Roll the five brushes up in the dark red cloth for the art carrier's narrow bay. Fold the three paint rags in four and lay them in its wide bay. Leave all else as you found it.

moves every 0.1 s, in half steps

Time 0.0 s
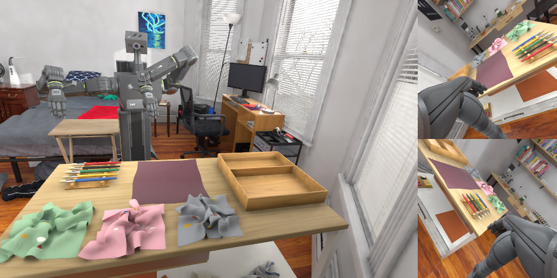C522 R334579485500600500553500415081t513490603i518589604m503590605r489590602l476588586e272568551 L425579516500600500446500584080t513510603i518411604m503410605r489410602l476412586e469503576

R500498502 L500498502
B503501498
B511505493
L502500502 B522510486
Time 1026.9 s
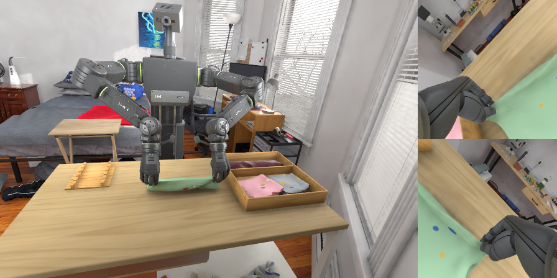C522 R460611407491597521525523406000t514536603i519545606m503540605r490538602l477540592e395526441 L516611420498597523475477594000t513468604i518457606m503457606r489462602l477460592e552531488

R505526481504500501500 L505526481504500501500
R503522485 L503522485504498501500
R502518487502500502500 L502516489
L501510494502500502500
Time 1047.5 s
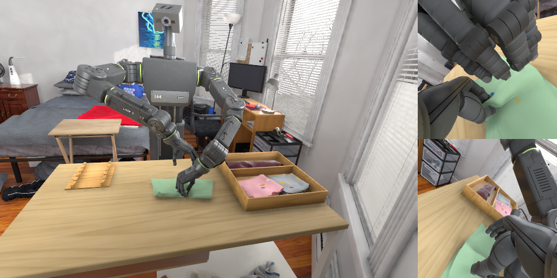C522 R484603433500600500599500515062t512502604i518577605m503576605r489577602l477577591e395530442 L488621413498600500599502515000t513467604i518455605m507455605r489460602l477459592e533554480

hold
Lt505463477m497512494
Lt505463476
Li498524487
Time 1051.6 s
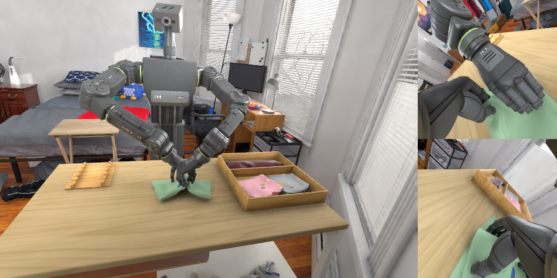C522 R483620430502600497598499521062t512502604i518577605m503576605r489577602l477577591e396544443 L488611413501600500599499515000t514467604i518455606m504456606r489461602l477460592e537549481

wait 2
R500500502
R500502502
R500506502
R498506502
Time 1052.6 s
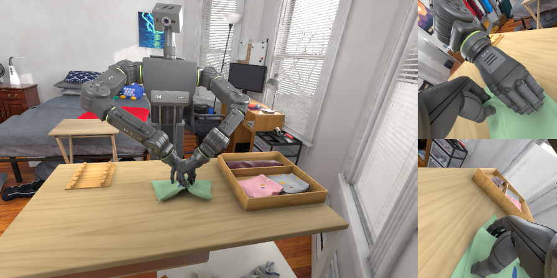C522 R483622430502600496598499521062t512502604i517577605m503576605r489577602l477577591e396545443 L488611413501600500599499515000t514467604i518455606m504456606r489461602l477460592e537549481

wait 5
Rt500506500i500495500m500494500r500495500l500492501
Rt500511500i500489500m500489500r500489500l500486501
Rt500512500i500488500m500488500r500489500l500486500
Rt501512500i500488500m500488500r500488500l500489500
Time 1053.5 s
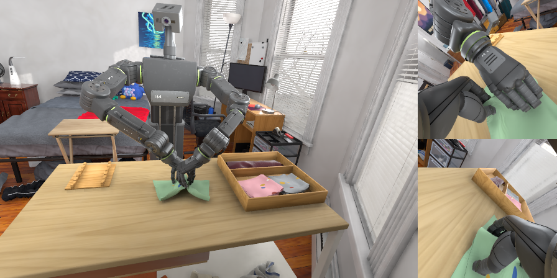C522 R483622430502600497598499521048t512508604i517569605m503567605r489568602l477564592e397545443 L488611413501600500599499515000t514467604i518455606m504456606r489461602l477460592e537549481

Rt501511500i500488500m500488500r500488500l500488500
Rt501511500i500488500m500488500r500487500l500495500
Rt501511500i500488500m500489500r500494500l500495500
Rt501511500i500494500m500495500r500494499l500497500
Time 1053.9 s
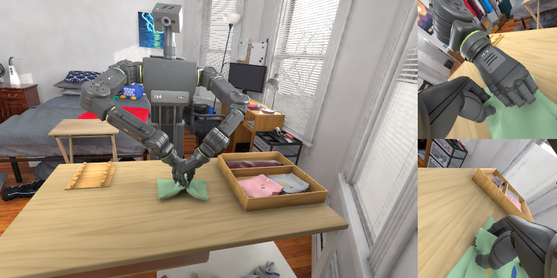C522 R483621430502600497598499521024t512518605i517556606m503554605r489554603l477555592e397545443 L488611413501600500599499515000t514467604i518455606m504456606r489461602l477460592e537549481

Rt501511500i500494500m500496500
Rt502515495i500491497m501495498r500492500l500494500
Rt504530487i499482493m501489496r500492500l500493500
R501504504t505533482i499480491m501487495r500493500l500493500
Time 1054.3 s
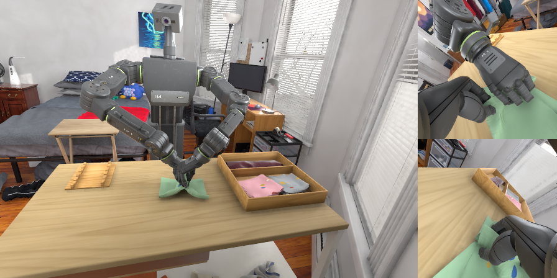C522 R483622430502600497598499521004t513531602i517547604m504548604r489547603l477549592e397545443 L488612413501600500599499515000t514467604i518455606m504456606r489461602l477460592e537549481

Rt504525487i500484493m500490496
Rt503523489i500485494m500492497
R498504502t503520491i500486495r501497499l500498500
Rt502516494i501488496m501493498r501496499l500497500
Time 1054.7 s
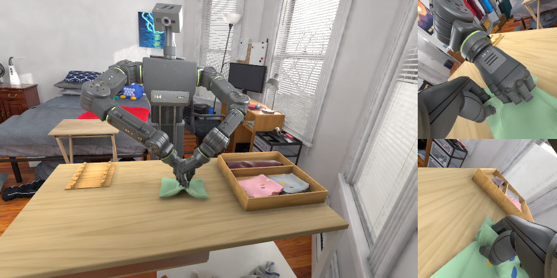C522 R483622430502600496598499521002t514532602i518547605m503546605r489545603l477545592e397545443 L488611413501600500599499515000t514467604i518455606m504456606r489461602l477460592e537549481

Rt500511496i499491497m500494498
R496504503t500508498i499493498m500495499r500496499l500497499
Rt500505499i500494499m500497499
Rt500503499i500495499
R496506503t500503499i500496499r500497500l500498500
Rt499502500i500497499
Rt499502501i500498500m500499500
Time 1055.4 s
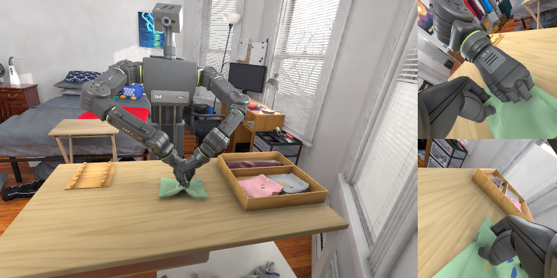C522 R483622430502600497598499521004t513528604i518546605m504544605r489541603l476542592e397545443 L488611413501600500599499515000t514467604i518455606m504456606r489461602l477460592e537549481

Rt499501500
hold
Rm500498500r501497499l501498499
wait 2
Rt500502500 Lm500513493
R498498502t500503500
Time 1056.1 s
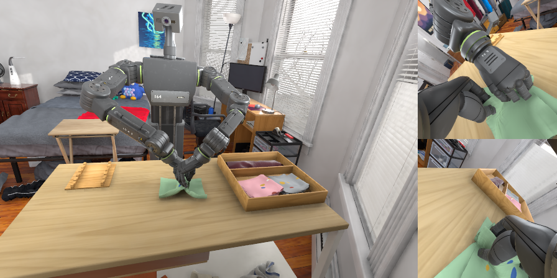C522 R483621430502600497598499521004t513527604i518545605m503543606r489540603l477541592e397545443 L488611413501600500599499515000t514467604i518455606m504456605r489461602l477460592e537549481

R498500502t501514496i499493497m500497498l500499500
R496504503t503528488i499485493m500493496 Li497526486
Rt505539477i498478488m501489493
R496504503t506539476i500478488
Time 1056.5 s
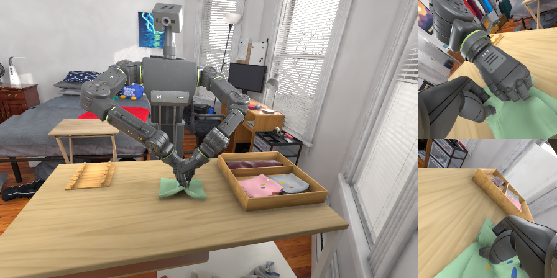C522 R483621431502600497598499521002t512529604i516545605m502543605r489540603l476541592e397545443 L488611413501600500599499515000t514467604i518455606m503456605r489461602l477460592e537549481

hold
R498502502i499477488m502488494
Rt506539476
Ri498476487m502487493
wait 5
R498496502 L500496502500498500500
R498488502 L500494502
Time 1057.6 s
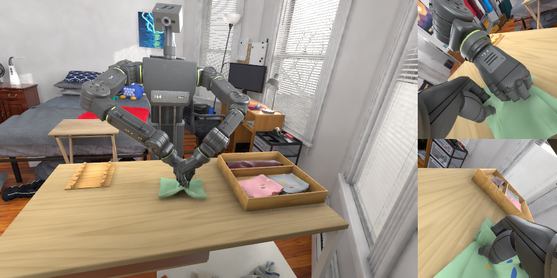C522 R483621430502600497598499522002t513530604i518545606m503543606r489540603l476541592e396545443 L488611413501600500599499515000t514467604i518455606m503456605r489461602l477460592e537549481

R498478502 L500488502500496500500
R498470502500500502500 L500482502498496500500
R498466502500498502500 L500474502496494499500
R498464502 L500470502496494499500
